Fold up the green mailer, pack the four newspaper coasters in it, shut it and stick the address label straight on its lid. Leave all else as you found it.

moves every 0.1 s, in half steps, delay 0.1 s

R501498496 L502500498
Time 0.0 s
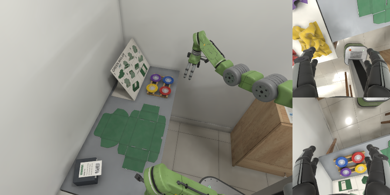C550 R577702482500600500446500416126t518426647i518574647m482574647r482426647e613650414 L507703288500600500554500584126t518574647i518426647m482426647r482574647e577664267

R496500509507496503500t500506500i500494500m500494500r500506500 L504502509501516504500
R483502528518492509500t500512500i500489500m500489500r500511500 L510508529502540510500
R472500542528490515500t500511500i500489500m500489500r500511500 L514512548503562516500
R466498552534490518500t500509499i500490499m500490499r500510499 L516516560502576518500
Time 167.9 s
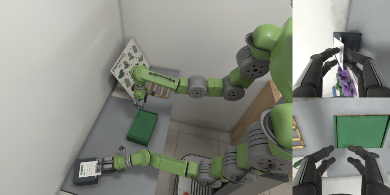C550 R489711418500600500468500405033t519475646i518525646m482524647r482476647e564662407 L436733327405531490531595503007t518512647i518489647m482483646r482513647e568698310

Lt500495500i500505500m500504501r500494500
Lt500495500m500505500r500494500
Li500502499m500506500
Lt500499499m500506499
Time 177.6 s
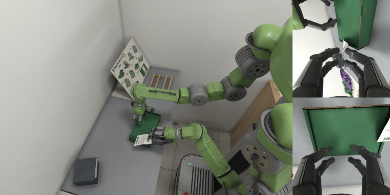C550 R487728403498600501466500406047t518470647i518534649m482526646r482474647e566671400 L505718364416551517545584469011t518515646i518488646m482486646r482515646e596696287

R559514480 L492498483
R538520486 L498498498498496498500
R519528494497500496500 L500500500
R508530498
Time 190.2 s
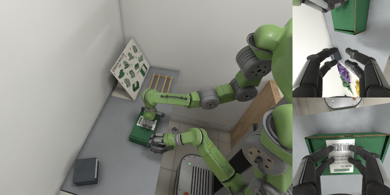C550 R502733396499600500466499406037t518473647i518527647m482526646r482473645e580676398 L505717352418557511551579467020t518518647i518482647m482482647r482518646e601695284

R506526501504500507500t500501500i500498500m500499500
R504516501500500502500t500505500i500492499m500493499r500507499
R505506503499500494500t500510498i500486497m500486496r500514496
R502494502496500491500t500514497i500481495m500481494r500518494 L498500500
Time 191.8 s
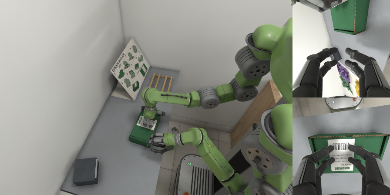C550 R503731397499600500466499406036t518474646i518526647m482526647r482474647e580675398 L505717352419558511552579467020t518518647i518482647m482482647r482518646e601695284

R500500500
Rt500501500i500498500m500498500r500502500 L502500500
R493498504t500504500i500495500m500495500r500505500
R481498508i500495500m500495500r500505500
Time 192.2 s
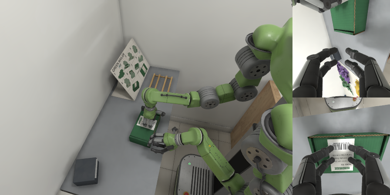C550 R503731397499600500466499406036t518474646i518526647m482526647r482474647e580675398 L505717352419558511552579467020t518518647i518482647m482482647r482518646e601695284

R476498511t500504500i500495500m500495500r500505500
R476498511t500504500i500495500m500495500r500505500
R480498510t500504500i500495500m500495500r500505500
R483498508t500504500i500495500m500495500r500505500
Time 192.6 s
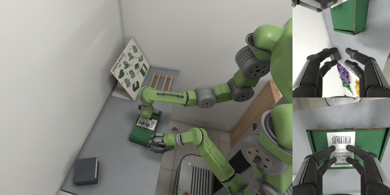C550 R498731398500600500466499406026t518479646i518521647m482521647r482479647e575674399 L505718352419558511552579467020t518518647i518482647m482482647r482518646e601695284

R489498506500498500500t500504500i500495500m500495500r500505500
R493498504t500504500i500495500m500495500r500505500
R495508503t500504500i500495500m500495500r500505500
R496520503t500504501i500495500m500495500r500505500
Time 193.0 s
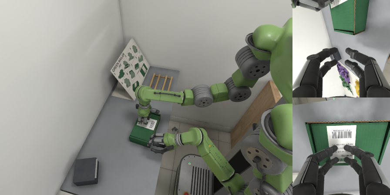C550 R494731400500600499467499406013t518484646i518514647m482514647r482486647e572673400 L505718352419558511552579467020t518518647i518482647m482482647r482518646e601695284

R498524500t500504501
R500526500t500501499i500497499m500498499r500502499
R502528500t500508496i500488494m500488495r500512495
R504530499t500513494i500482491m500482492r500518492
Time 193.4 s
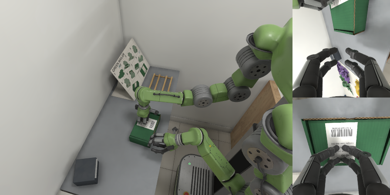C550 R493733401499600500467499406005t518488647i518509647m482509646r482490646e571673400 L506717352419557511551579467020t518518647i518482647m482482647r482518646e601695284

R504526499t500517492i500476487m500476488r500524488
R504522499t500517492i500477486m500475486r500525486
R505506497i500477486m500475486r500526486
R507488496t500518491i500476485m500474485r500526485
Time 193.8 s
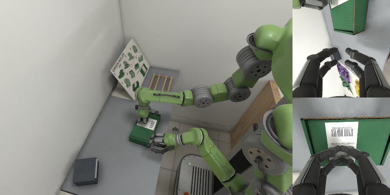C550 R493733401498600500467500406000t518493644i518503644m482505644r482495644e571674400 L506717352419557511551579467020t518518647i518482647m482482647r482518646e601695284

R517482494t500496502i500506503m500505503r500496503e516504497
R529484490500500502500t500500501i500499500m500498499r500502499
R542492485503500504500t500498502i500506503m500504502r500496502
R533496489501500504500
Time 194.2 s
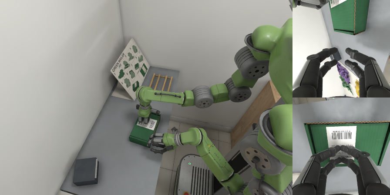C550 R496731399499600500467500406000t518491646i518505645m482507646r482493646e574675399 L505718352419558511552579467020t518518647i518482647m482482647r482518646e601696284

Ri500504501
R502500500
hold
hold
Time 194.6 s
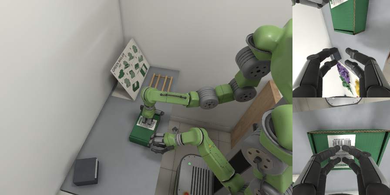C550 R500731398497600500467499406002t518491647i518509646m482509647r482491647e579676399 L505717352419557511552579467020t518518647i518482647m482482647r482518646e601696284

hold
hold
R513496493500500502500 L504498497
R520498490503500504500
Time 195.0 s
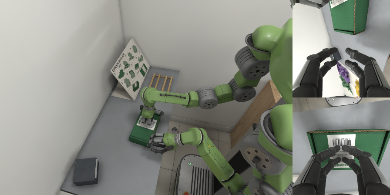C550 R500731398497600500467499406003t518491647i518510646m482509647r482491647e579676399 L505718352419558511552579467020t518518647i518482647m482482647r482518646e601696284

R516514491503500504500 L502498498
R509528496503500505500
R504528499
R504524499500500502500
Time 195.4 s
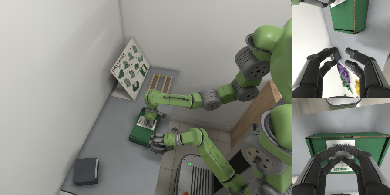C550 R503733397494600502467500406002t519491646i518509646m482509647r482491647e583678398 L505717351419557511552579467020t518518647i518482647m482482647r482518646e601696284

R504526499i500500501 L500502500
hold
hold
hold
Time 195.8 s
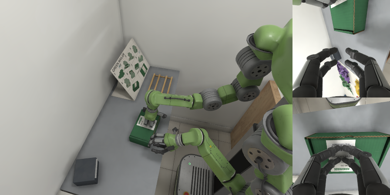C550 R503733396493600503467500406002t519491646i518509646m482509647r482491647e583678398 L506717351419557511551579467020t518518647i518482647m482482647r482518646e601696284

hold
Rt499499502i500501502
L496500503
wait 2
L496500501
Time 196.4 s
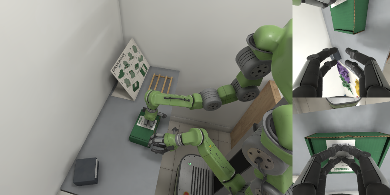C550 R503733396494600503467500406001t519491646i518509646m482509647r482491647e583678398 L506717351419557511551579467020t518518647i518482647m482482647r482518646e601696284

hold
Rt499498502
R504516499t499492502i500508502m500506500r500494500 L498496500t500506500i500494500m500494500r500506500
R504498499t499485501i500516502m500511500r500489500 L498488498t500511500i500489500m500489500r500511500
R504480499t500476501i500524501m500516500r500484500 L497480496t500516500i500484500m500484500r500516500
R502460502t500474499i500529499m500518500r500482500 L497476495t500517500i500482500m500482500r500518500
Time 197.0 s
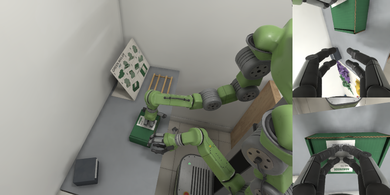C550 R503733396494600502467500406011t518486647i518513647m482514647r482486647e583678398 L505716351419557511552579467030t518523647i518477647m482477647r482522646e601696284

R508444509t501486499i500516499m500516500r500484500 L501474494t500512500r500514500
R519436525501500504500t500496499i500505499 L503476495t500507500i500492500m500492500
R534430548501500506500t500502500 L501478496
R549424572503500505500 L499480496
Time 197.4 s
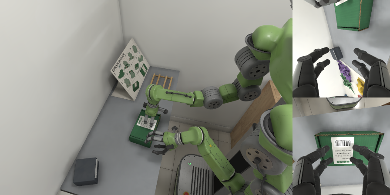C550 R504724398493600502467500406058t518463647i518537647m482531647r482469647e585675399 L504712350419558511552579467062t518539647i518461647m482461647r482539646e601695285

R558424586504500507500 L502484498
R559428590504500507500i500499500 L502488498
R553440579503500505500 L502492498
R541458559503500504500
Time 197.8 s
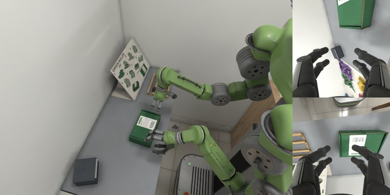C550 R516706416486599504467499406054t518465647i518535647m482534647r482466647e596671402 L504708349419558511552579467066t518541647i518459647m482459647r482541646e601695286

R526476536502500502500
R511490514
hold
hold
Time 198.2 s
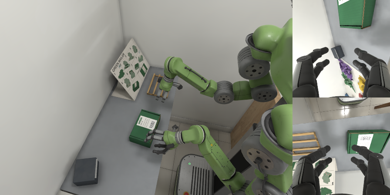C550 R521700424483598505467499406053t518465647i518535647m482534647r482466647e600669402 L504707349419558511552579467066t518541647i518459647m482459647r482541646e601695286

hold
hold
L504498499
R502498500 L505498497
hold
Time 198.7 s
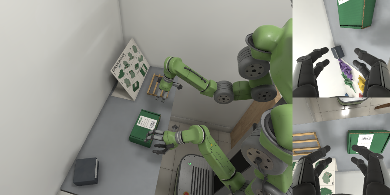C550 R521700425484598506467500406053t518465647i518535647m482534647r482466647e599669402 L504707349419558511552579467066t518541647i518459647m482459647r482541646e601695286

L502500500
hold
hold
hold
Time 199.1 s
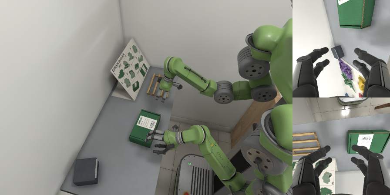C550 R521700425484598506467500406053t518465647i518535647m482534647r482466647e599669402 L505707349419558511552579467066t518541647i518459647m482459647r482541646e601695285

hold
hold
hold
hold
